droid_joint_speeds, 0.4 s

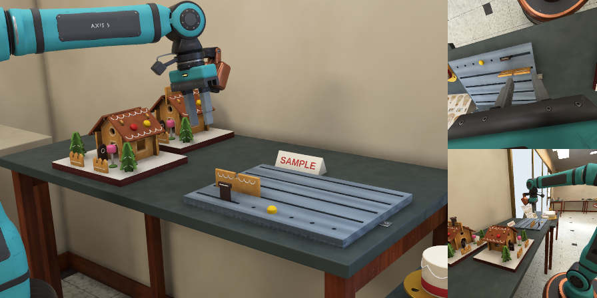R joints 10 -18 108 -9 86 -23, 475 -107 184, 4 -17 -98, -23 96 -18, 36. Camera -232 -1210 474, 55 79 -27, 81 -58 -4

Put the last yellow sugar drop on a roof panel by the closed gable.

[0.56, 0.20, -0.06, 0.23, -0.09, -0.55, 0.67]
